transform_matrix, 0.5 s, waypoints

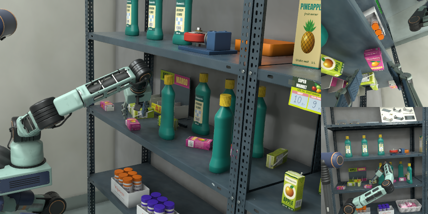R 421 -210 78, 27 62 -74, -96 26 -13, 65. Base. Camera -351 -1632 532, 52 82 -25, 85 -53 3
matrix: -0.114 -0.957 0.266 0.421 -0.743 0.260 0.617 -0.210 -0.660 -0.127 -0.741 0.078; gripper: 0.065
base: 0.000 0.000 0.000

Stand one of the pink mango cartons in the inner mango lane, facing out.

matrix: -0.221 -0.966 0.132 0.425 -0.852 0.258 0.455 -0.206 -0.474 -0.012 -0.880 0.033
